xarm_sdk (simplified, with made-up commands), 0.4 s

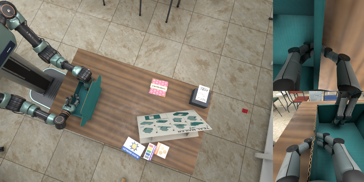R 499 3 39, -18 85 -50, 98 20 0, 0, tips 0 -13 144, 12 1 144, -12 0 144. L 555 123 16, -5 -5 -100, -13 99 -5, 3, tips 0 11 143, 12 -9 144, -12 -9 143. Base. Camera 1028 -62 1327, -11 22 -97, 90 43 -1
right.set_servo_cartesian([499.4, 2.6, 39.0, -179.6, -60.1, 101.4])
right.set_gripper_position(0)
right.move_thumb(0.0, -13.1, 143.8)
right.move_index(11.5, 0.6, 143.9)
right.move_middle(-11.5, 0.2, 144.1)
left.set_servo_cartesian([554.8, 122.8, 16.4, -177.3, -3.2, -172.5])
left.set_gripper_position(18)
left.move_thumb(0.0, 10.8, 142.6)
left.move_index(11.5, -8.9, 143.8)
left.move_middle(-11.5, -8.9, 143.3)
base.move(0.0, 0.0, 0.0)

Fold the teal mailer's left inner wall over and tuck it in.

right.set_servo_cartesian([498.3, 4.6, 38.8, -177.4, -59.5, 99.3])
right.move_thumb(0.0, -15.7, 144.0)
right.move_index(11.5, 2.5, 144.0)
right.move_middle(-11.5, 2.3, 144.3)
left.set_servo_cartesian([555.0, 122.6, 14.7, -177.7, -4.2, -172.5])
left.set_gripper_position(0)
left.move_thumb(0.0, 12.1, 142.8)
left.move_index(11.5, -10.0, 144.1)
left.move_middle(-11.5, -9.9, 143.6)
base.move(0.1, -0.1, 0.0)
